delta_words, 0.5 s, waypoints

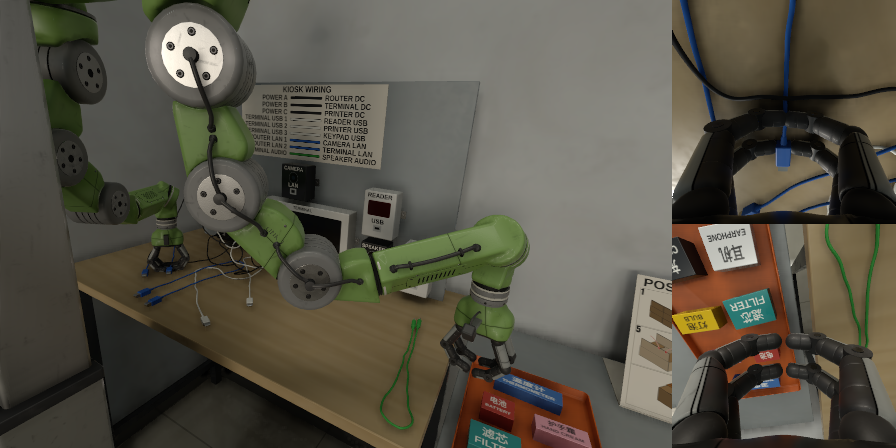R 281 414 514, 3 100 4, -78 0 63, 3, tips 19 -9 131, 18 10 130, -18 9 131, -18 -9 130. L -523 491 1016, 2 100 -4, 93 0 36, 0, tips 18 5 128, 18 -4 128, -18 -14 130, -18 14 130. Base. Camera 1336, 2 28 96, 100 -6 0

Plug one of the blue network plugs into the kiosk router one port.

R right 0 close 1t500500500i500500500m500500500r500500500 L up 23 near 1 tipaway 0 open 1t500483486i500526478m500530476r500470476 B500500500
